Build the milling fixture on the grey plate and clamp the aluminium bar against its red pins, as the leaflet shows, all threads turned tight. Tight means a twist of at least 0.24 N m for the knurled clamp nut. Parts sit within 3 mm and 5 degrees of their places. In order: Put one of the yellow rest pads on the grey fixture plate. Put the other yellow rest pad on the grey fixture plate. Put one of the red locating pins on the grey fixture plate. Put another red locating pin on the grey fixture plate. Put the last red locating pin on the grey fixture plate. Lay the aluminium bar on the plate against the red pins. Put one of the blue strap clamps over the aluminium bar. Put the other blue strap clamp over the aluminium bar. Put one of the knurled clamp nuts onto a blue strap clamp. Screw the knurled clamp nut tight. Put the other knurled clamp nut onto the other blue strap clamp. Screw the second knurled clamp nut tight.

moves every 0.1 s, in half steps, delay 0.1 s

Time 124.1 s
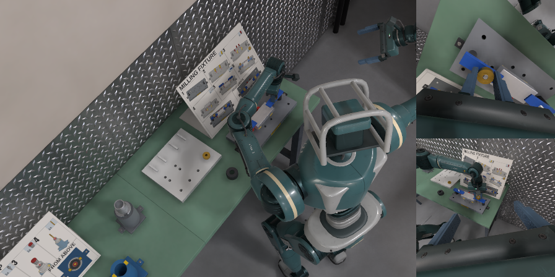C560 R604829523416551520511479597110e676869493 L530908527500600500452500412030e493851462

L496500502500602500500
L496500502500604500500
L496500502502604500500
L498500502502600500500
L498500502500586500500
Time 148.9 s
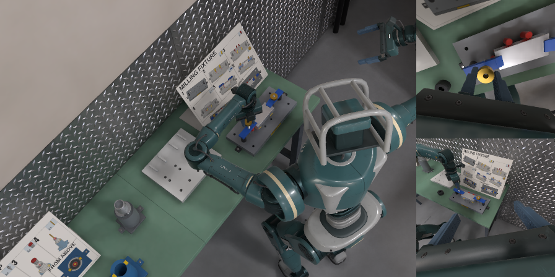C560 R604829524416551520511479597110e676869493 L501902493500600500595500530031e455850433

L502510498
L502510498
L500510498
L500510500
L500510500
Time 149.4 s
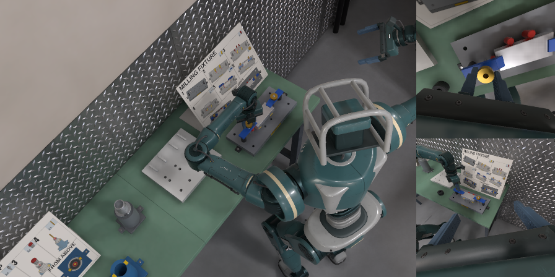C560 R604829524416551520511479597110e676869493 L501905492500600500595500530031e455851433

L500512500e500498500
L500512500
L500510500
L498508500
L500500500
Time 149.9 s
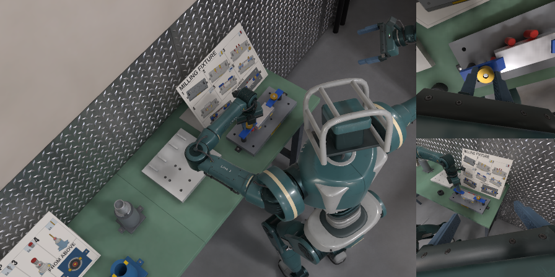C560 R604829523416551520511479597110e676869493 L501907492500600500595500530031e455851433

hold
hold
hold
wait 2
L498500500500524500500
L498500500500552500500
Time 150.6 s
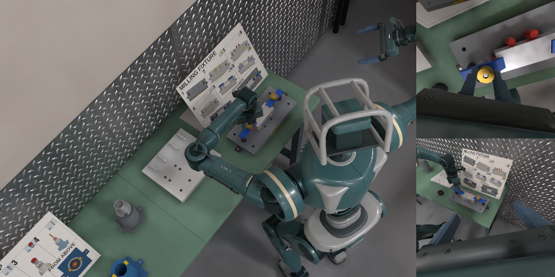C560 R604829524416551520511479597110e676869493 L501907492500600500596500528031e455851433

L498500500500578500500
L498500500500594500500
L498500500500600500500
L500500500500602500500
L500500500500602500500
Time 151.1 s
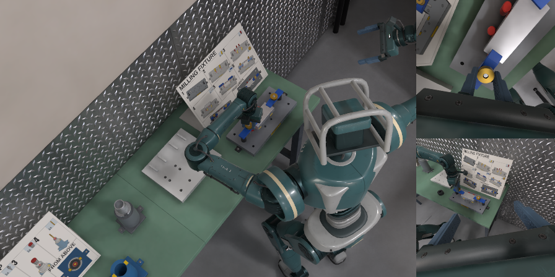C560 R604829524416551520511479597110e676869493 L501907492500600500588500452031e455850433

L500500500500602500500
L500500500500602500500
L500500500500604500500
L500500500500604500500
L500500498500602500500
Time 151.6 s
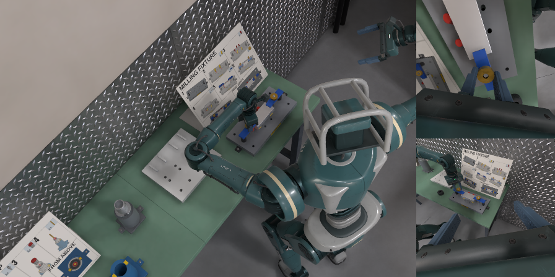C560 R604829524416551520511479597110e676869493 L501907492500600500512500401031e455850433

L500500498500602500500
L500500498500602500500e498490498
L500500498500602500500
L500500498500604500500
L500500498500604500500
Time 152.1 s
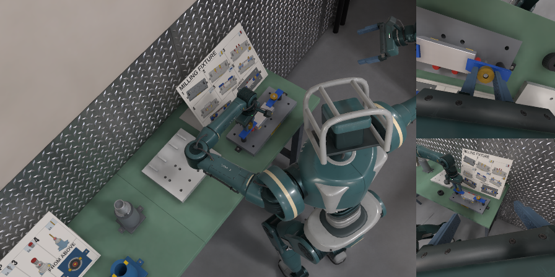C560 R604829524416551520511479597110e676869493 L501907493500600500420500440031e455848433

L500500498500602500500
L500500496500602500500
L500500496500600500500
L498500496500586500500
L498500496498566500500
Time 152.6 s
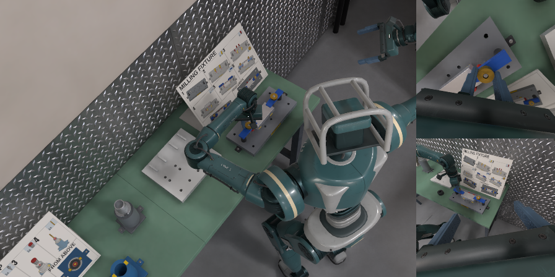C560 R604829524416551520511479597110e676869493 L501907493500600501402500519031e455848433

L498500496498538500500
hold
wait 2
L500500500500500500500
hold
hold
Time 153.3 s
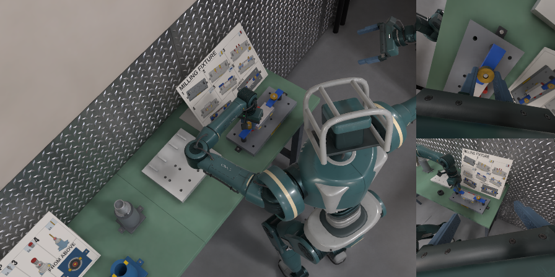C560 R604829524416551520511479597110e676869493 L502907493500600500409500542031e455848433

hold
L500500500500500500510
L500500500500500500509
hold
hold
L500500498500488500500
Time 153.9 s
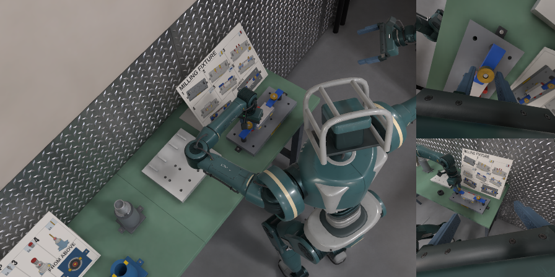C560 R604829524416551520511479597110e676869493 L501907493500600500409500542040e455848433

L498500498500464500500
L498500498498436500500
L498500498498412500500
L500500500500398500500
L500500500500392500500
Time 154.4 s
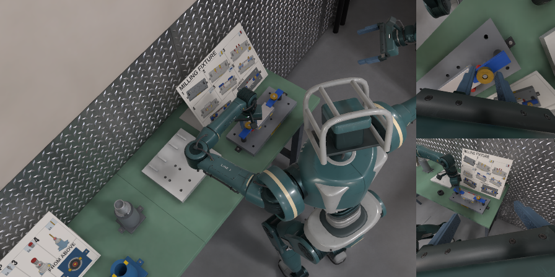C560 R604829524416551520511479597110e676869493 L501907492500600500402500480040e455849433

L500500500500390500500
L500500500500390500500
L500500500500390500500
L500500500500392500500
L500500500500392500500
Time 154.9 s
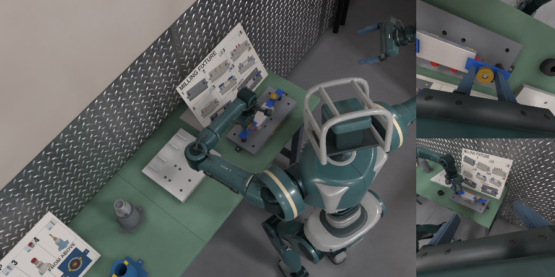C560 R604829524416551520511479597110e676869493 L501907492500600500465500406040e455850433

L500500500500390500500
L500500500500390500500e500498500
L500500500500390500500
L500500500500390500500
L500500500500390500500
